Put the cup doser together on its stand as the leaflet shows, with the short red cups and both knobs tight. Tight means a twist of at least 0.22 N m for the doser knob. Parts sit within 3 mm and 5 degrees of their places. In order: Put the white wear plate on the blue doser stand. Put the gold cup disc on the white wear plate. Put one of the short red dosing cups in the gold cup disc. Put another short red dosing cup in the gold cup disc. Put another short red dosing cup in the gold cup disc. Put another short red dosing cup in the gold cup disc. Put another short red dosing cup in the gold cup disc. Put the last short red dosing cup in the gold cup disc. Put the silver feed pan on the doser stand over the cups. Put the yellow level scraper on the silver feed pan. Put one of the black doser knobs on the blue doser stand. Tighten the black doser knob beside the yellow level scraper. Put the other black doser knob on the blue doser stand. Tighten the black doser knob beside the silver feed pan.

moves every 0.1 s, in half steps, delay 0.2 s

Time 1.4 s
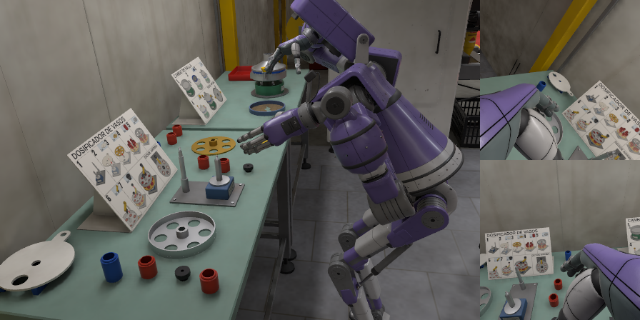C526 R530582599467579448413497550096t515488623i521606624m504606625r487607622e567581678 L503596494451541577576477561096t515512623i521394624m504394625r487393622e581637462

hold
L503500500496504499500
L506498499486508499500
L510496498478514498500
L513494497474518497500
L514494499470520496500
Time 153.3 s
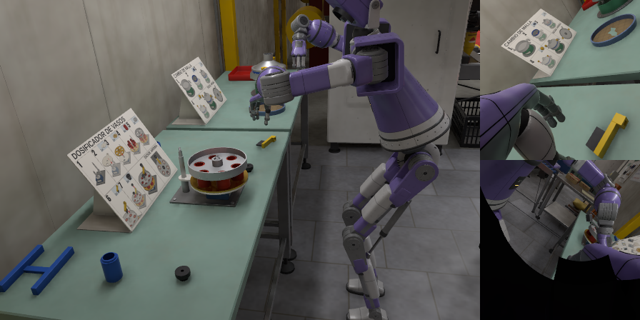C526 R561612709500600500477500403051t515514624i524580626m506580625r490540566e628597735 L509644646492600501559505420053t515487624i524419626m506419626r490460566e520584549

L499538530501464493500
L501546521499466494500
L500544510501472496500e504528532
L499538504500480497500
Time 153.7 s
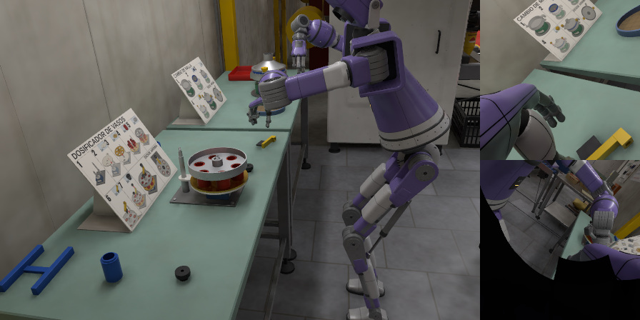C526 R561612709500600500477500403051t515514624i524580626m506580625r490540566e628597735 L509650652497600500577502436053t515487624i524419626m506419626r490460566e520592561

L498522499
L500508500500498500500
L500500500
hold
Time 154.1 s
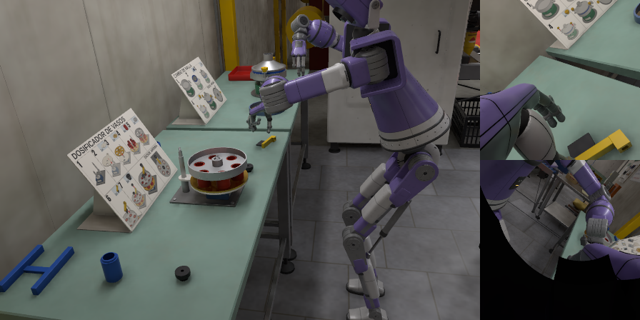C526 R561612709500600500477500403051t515514624i524580626m506580625r490540566e628597735 L509658653500600499586500448053t515487624i524419626m506419626r490460566e521596566

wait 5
L500520497
L500540497
L500554500
L500554500
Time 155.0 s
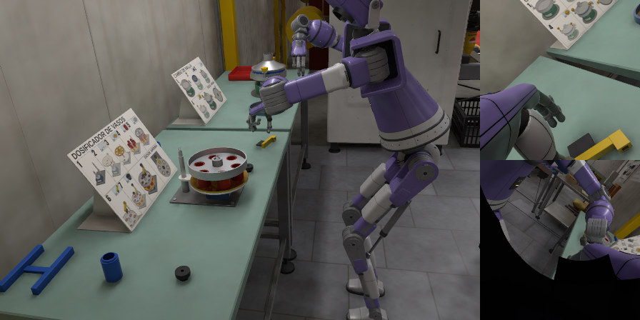C526 R561612709500600500477500403051t515514624i524580626m506580625r490540566e628597735 L509659653500600500586500448053t515487624i524419626m506419626r490460566e521597566

L500552500e509524505
L500542500503498500500e507518504
L500526500
L498510499500500500500
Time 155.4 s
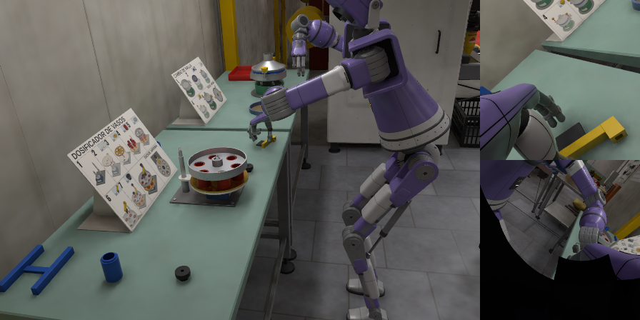C526 R561612709500600500477500403051t515514624i524580626m506580625r490540566e628597735 L509670653500600500586500448053t515487624i524419626m506419626r490460566e523603567

L500500500
hold
Rt500503500i500497500m500497500 Lt500496500i500503500m500503500
Rt500505500i500495500m500495500 Lt500494500i500505500m500505500
Rt500505500 Lm500505500
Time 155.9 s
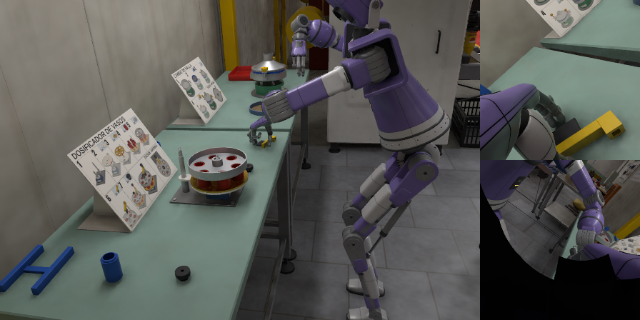C526 R561612709500600500477500403051t515514624i524580626m506580625r490540566e628597735 L509673653500600500586500449053t515487624i524419626m506419626r490460566e523605567

Rt500504500m500498500 Lt500495500i500506500m500505500
Rt500501500m500499500 Lt500496500i500506500m500505500
Rt500502500i500497500m500498500 Lt500496500i500506500m500505500
Rt500501500i500499500m500499500 Lt500496500i500506500m500506500
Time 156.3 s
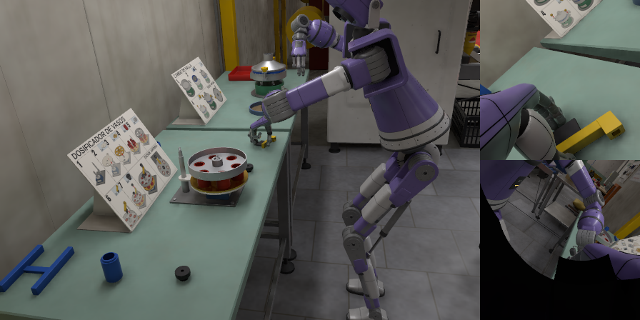C526 R561612709500600500477500403042t515519624i524575626m506575625r490540566e628597735 L509673653500600500586500449042t515482624i524424626m506424626r490460566e523605567

Rt500501500 Lt500501500i500501500m500506500
Rt500499500m500501500 Lt500496499i500503499m500502499
L500500500t500490498i499505498m500502498r500500498
L500494500t501485497i499506498m500503498r500500497
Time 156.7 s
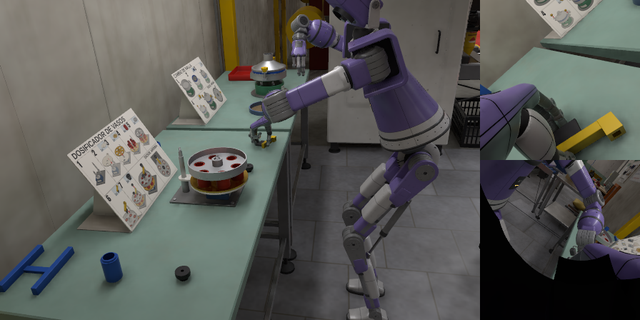C526 R561612709500600500477500403039t515520624i524573626m506574625r490540566e628597735 L509673653500600500586500449036t515480625i524429626m506429626r490460566e523605567

L500468500
L498440499501498498500m500505499r500500497
L494420498502490491500t501488498i500507499r500500497
L491416495501484483500e487454494
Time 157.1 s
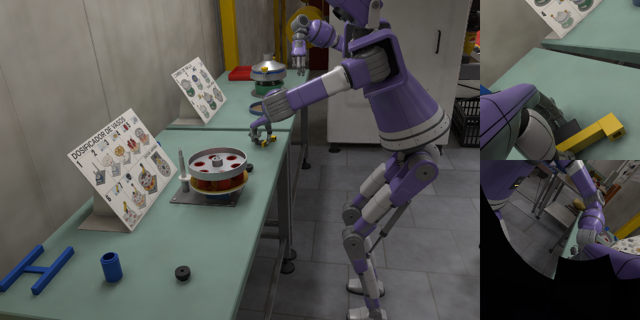C526 R561612709500600500477500403041t515519624i524574626m506575625r490540566e628597735 L509671653500600500586500449035t515479624i524429625m506429625r490460563e523604567

L487426494502478476500r500499497e488456495
L485438493503474474500e491466495
L486448491505472473500e494476495
L486446491505472473500r500499497
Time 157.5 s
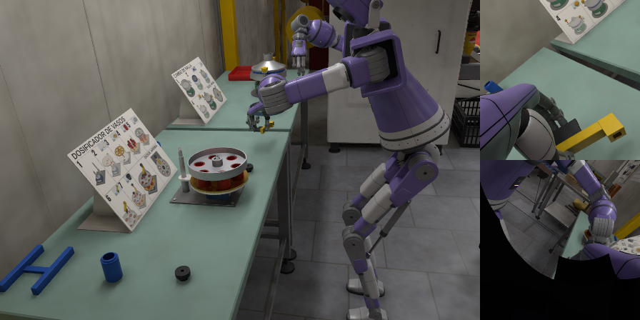C526 R561612709500600500477500403041t515519624i524574626m506575625r490540566e628597735 L508656653508600502589494455035t515479624i524430625m506429625r490460560e521595565

L485444490503472471500
R497498497 L486448491503474471500
R483492486499506504500 L486446491505474473500
R466482469497510510500 L486446491505472473500
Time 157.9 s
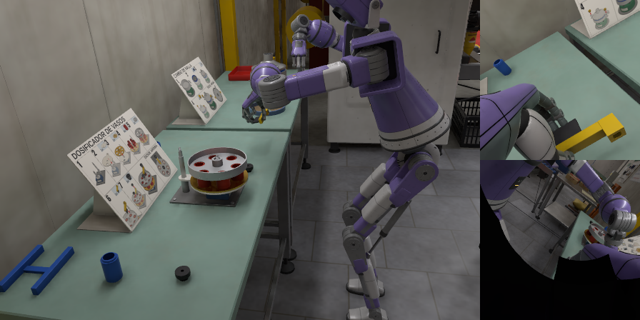C526 R561612709500600500477500403041t515519624i524574626m506575625r490540566e628597735 L506645651526596508594477474035t515479624i524430626m506429625r490458557e519591564

R449472452494516516500 L486448491503472474500
R436464439493520521500 L486448491505474473500
R428462433494522523500 L488448490505474473500
R424460432492524525500e461492504 L488448490503472471500
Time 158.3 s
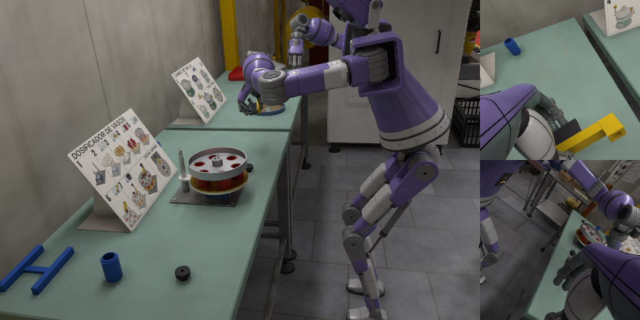C526 R555608703494600498471497404041t515519624i524574626m506575625r490540566e626593736 L504632649544588519590456493035t515479624i524430626m506429625r490458556e519587564

R422458431491524526500 L488448490503472471500
R421460429490524525500 L488448493505474473500
R424460429491522524500 L488450490503474474500e498478499
R422458428491522526500 L489448488505474473500e498476499
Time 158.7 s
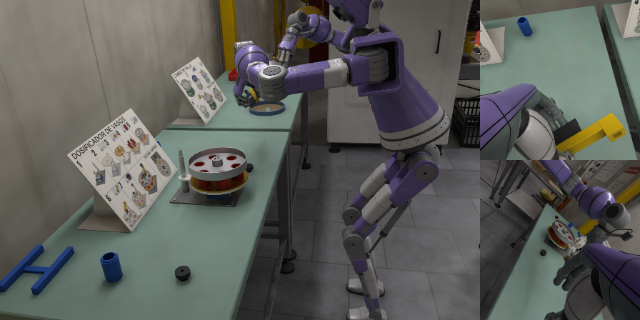C526 R539600689478597497457487411041t515519624i524574626m506575625r490540566e618590737 L502621648556577531579439509035t515479624i524430626m506429625r490458556e519584564

R425458428491524526500 L489450488505474473500t502488498r500499500
R425460428492524525500 L489452491505474473500
R422460428492524525500 L491458492503472474500
R421464429492522525500 L491464492503472474500
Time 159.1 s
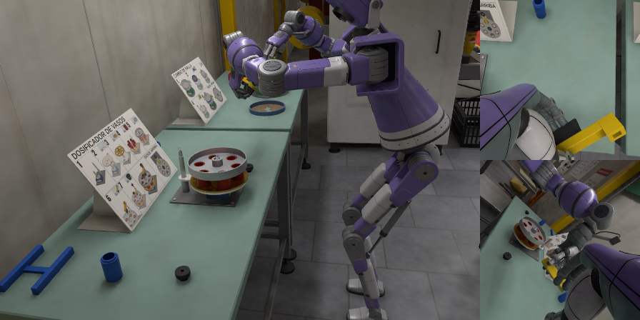C526 R523592675461592496446474420041t515519624i524574626m506575625r490540566e600596734 L499610646562564545563425520035t515479624i524430626m506429625r490458556e518580564

R422486438492520522500 L492484491505474473500
R421512451495516519500 L494504492505474473500
R436534471498510512500 L497524495502480478500
R456540490 L501530498501486486500
